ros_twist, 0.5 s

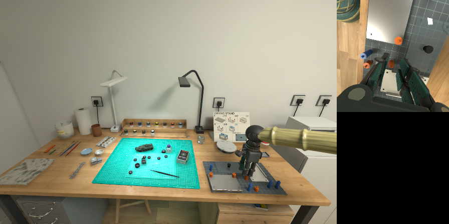R 612 -525 73, -2 0 -100, 96 -28 -2, 28. Base. Camera 142 -16 645, 91 -15 -38, -16 -99 0

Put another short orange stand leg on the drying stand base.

twist: {linear: {x: -0.001, y: 0.003, z: -0.041}, angular: {x: 0.00, y: 0.00, z: 0.00}}
gripper: {position: 0.028}
cmd_vel: {linear: {x: 0.000, y: 0.000}, angular: {z: 0.000}}
